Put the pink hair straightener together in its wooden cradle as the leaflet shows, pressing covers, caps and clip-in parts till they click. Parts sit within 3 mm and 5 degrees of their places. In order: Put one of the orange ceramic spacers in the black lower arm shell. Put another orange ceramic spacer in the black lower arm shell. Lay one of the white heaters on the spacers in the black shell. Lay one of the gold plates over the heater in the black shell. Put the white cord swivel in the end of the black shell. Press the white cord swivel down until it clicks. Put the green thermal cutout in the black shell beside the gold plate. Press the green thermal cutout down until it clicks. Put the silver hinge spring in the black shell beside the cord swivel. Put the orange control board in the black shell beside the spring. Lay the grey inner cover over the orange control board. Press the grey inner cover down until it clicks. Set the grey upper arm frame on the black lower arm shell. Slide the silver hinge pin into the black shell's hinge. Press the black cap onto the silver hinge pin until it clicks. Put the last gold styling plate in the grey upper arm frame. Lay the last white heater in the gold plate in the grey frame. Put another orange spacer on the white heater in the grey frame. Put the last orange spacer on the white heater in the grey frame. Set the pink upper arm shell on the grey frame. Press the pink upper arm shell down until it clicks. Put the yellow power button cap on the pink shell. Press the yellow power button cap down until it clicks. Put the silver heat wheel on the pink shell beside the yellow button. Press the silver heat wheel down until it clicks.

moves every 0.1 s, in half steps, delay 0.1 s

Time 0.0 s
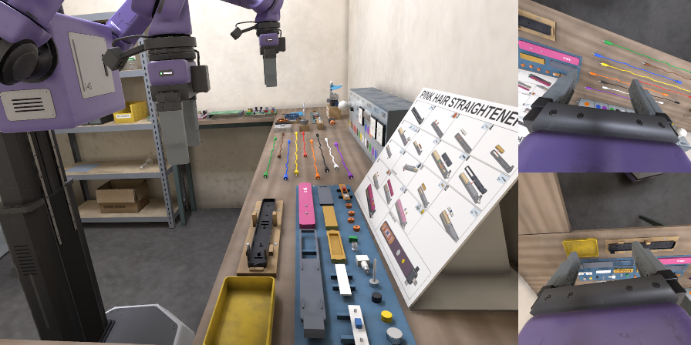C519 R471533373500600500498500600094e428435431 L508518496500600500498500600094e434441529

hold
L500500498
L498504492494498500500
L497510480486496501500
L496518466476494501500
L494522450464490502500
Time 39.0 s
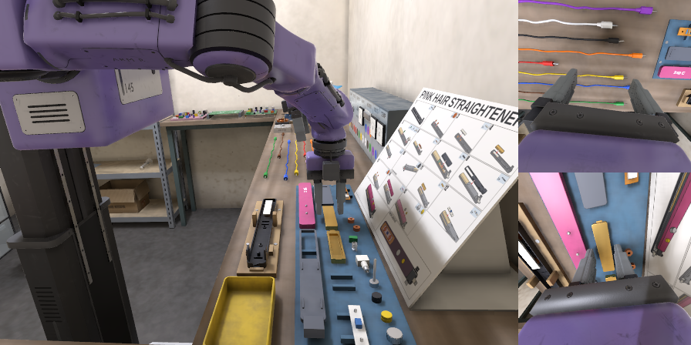C519 R534584418500600500599500490035e494494352 L532561510515599496476500403094e453489554

R500516500
hold
hold
R500500500
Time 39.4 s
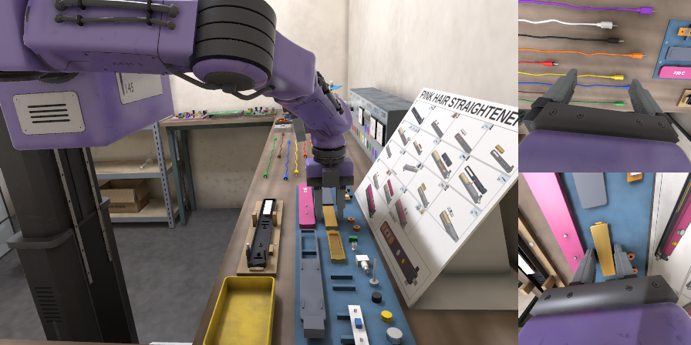C519 R534586418501600501599500490035e494496352 L532561510515599496476500403094e453489554

R500500500500500500465
hold
hold
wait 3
R488468503498500498500
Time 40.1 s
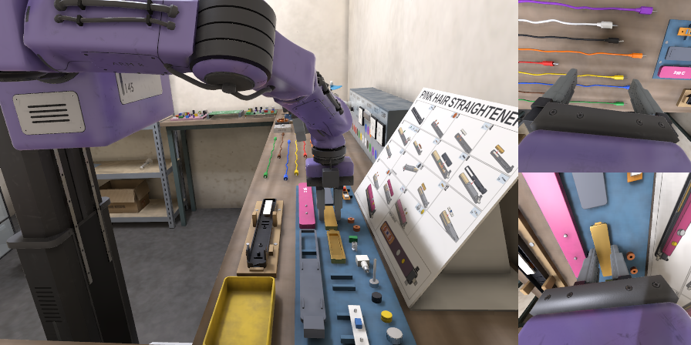C519 R534586418501600501599500490024e494496352 L532561510515599496476500403094e453489554

R469438511496500494500
R437426523496500492500
R404438532494500492500
R384460541494498492500e500466500
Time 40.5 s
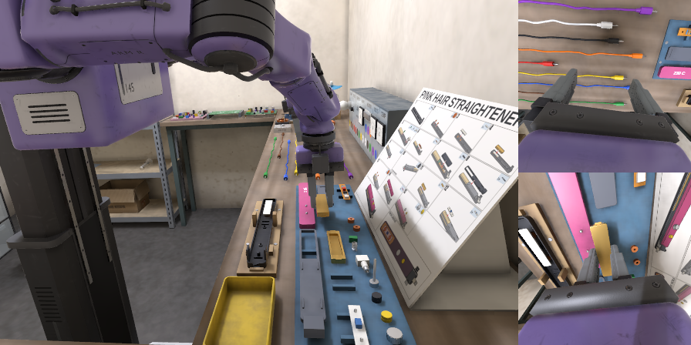C519 R528578420504600499599496490024e494491350 L532561510515599496476500403094e453489554

R376476542494500492500e501476512
R378492542494500490500e503488524
R386506539494500490500
R415526528494500492500
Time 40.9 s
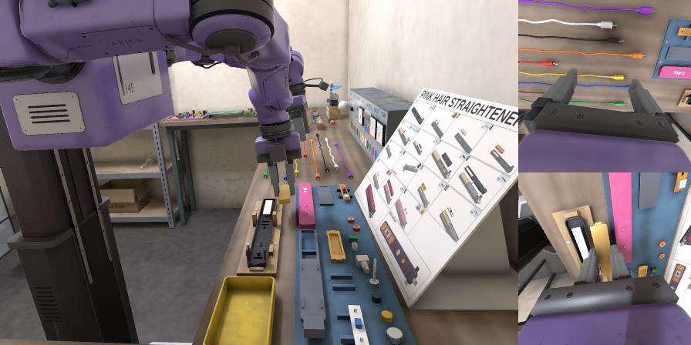C519 R508574427510599496599490490024e494486352 L532561510515599496476500403094e453489554

R447536518496500494500
R476532507
R492520504
R498508500
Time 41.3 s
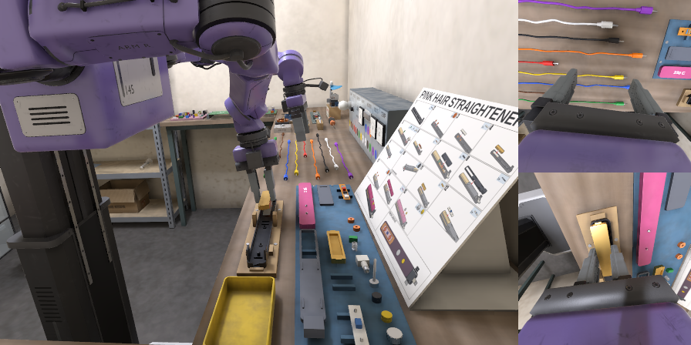C519 R499579430513599494599486490024e495488357 L532561510515599496476500403094e453490554

hold
hold
R500500500500498500500
R500502500
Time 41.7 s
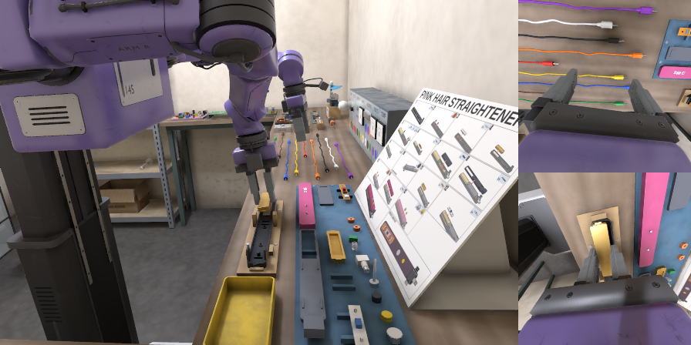C519 R499580430513599494599486490024e495488357 L532561510515599496476500403094e453490554

R500504500
R500506500
R500506500
R500508500
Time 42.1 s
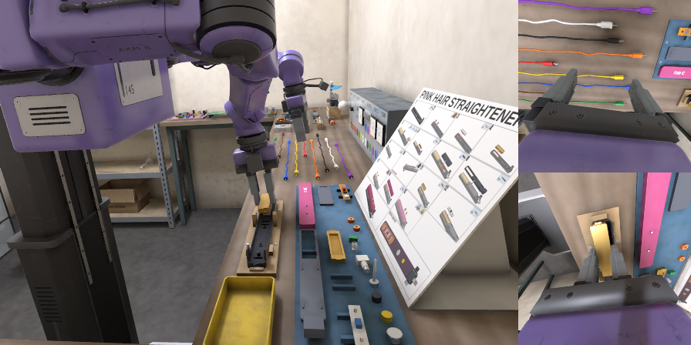C519 R499580430513599494599486491024e495489358 L532561510515599496476500403094e453490554

R500506498
R500502494
R500502492
R498502490
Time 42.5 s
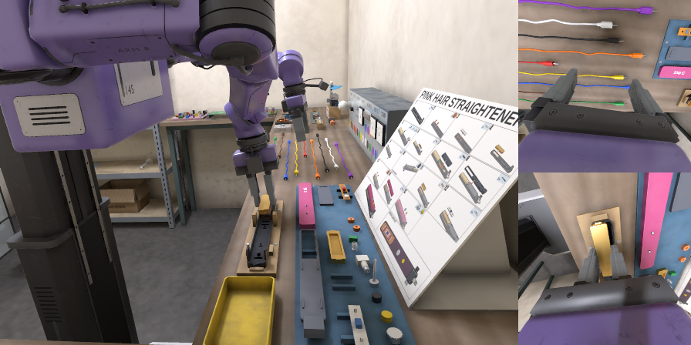C519 R499581429513599495599486491024e495489357 L532561510515599496476500403094e453490554

R498502492502500498500
R500502494504500498500
R500504496506500498500
R500504498506500500500
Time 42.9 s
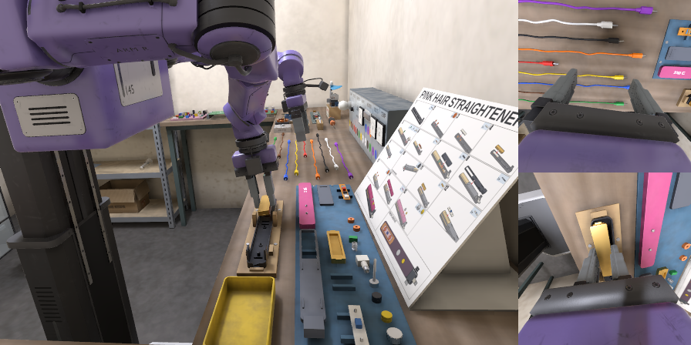C519 R499581428514599496599486491024e494489356 L532561510515599496476500403094e453490554

R502504498504500500500
R504502498
R506502498
R508502498
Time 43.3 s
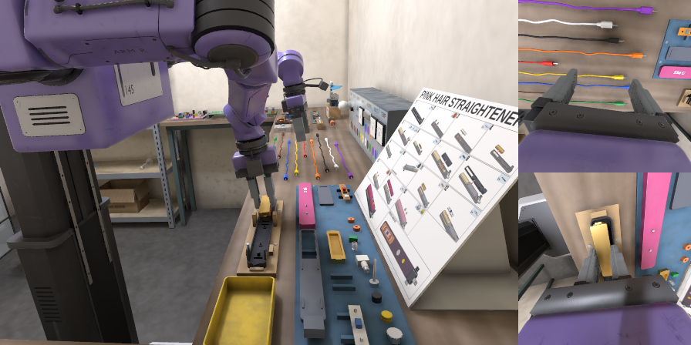C519 R499582428514599499599486491024e494490353 L532561510515599496476500403094e453490554

R506504498500500506500
R504504498501500514500
R502506498501500520500
R500504500503500522500
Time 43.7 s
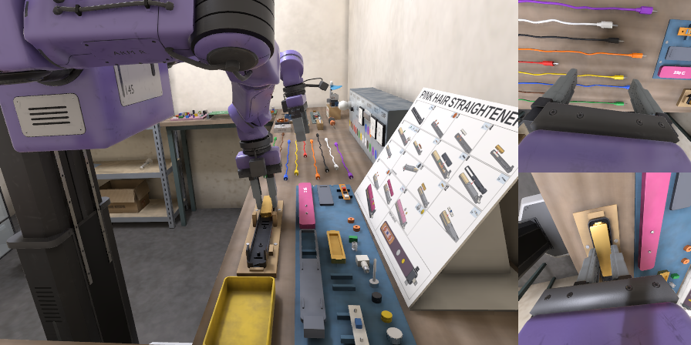C519 R500582428510600499599490491024e494491353 L532561510515599496476500403094e453490554

R498504500501500518500
R498502502
hold
R498500504
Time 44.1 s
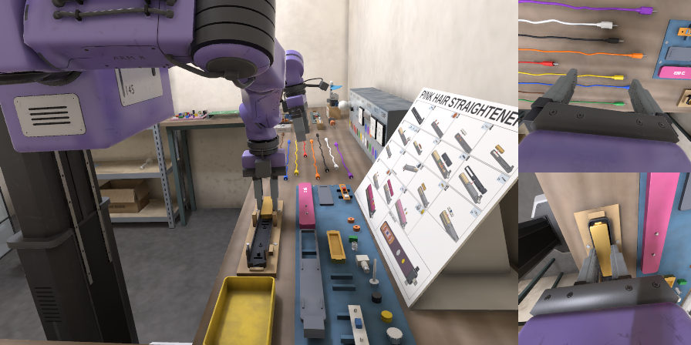C519 R500583428500600500600500491024e494493352 L532561510515599496476500403094e453490554

R500500506
R500500508
hold
R500502502
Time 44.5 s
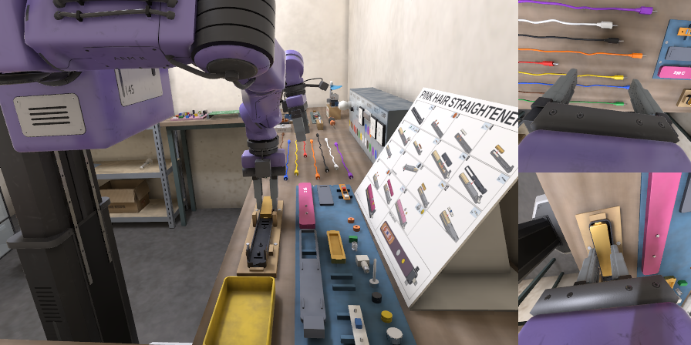C519 R500583429500600500600500491024e494493353 L532561510515599496476500403094e453490554

hold
hold
R500500502500500500510
R500500502500500500505
hold
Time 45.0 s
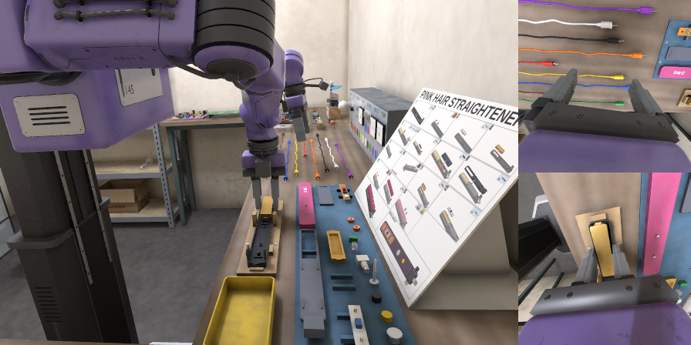C519 R500583429500600500600500491034e494493353 L532561510515599496476500403094e453490554

hold
R502480496
R504440492
R519416469500498500500
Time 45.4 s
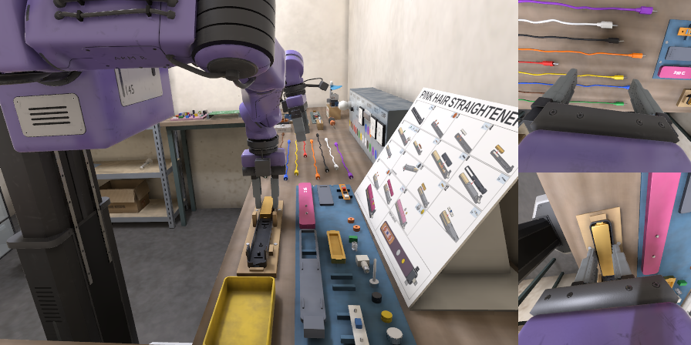C519 R500581429500600500600500491029e494493353 L532561510515599496476500403094e453490554

R539420436
R558444405500496500495
R570466383
R576484375500496500500
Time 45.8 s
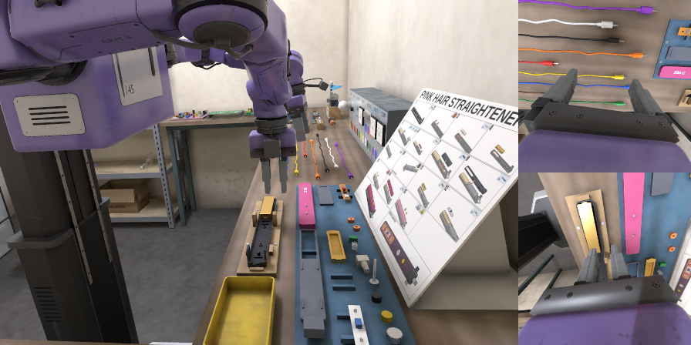C519 R507569419501600500600499492024e492485344 L532561510515599496476500403094e453490554

R578494373
R578504373
R576508373498498500500
R576514373498496500500
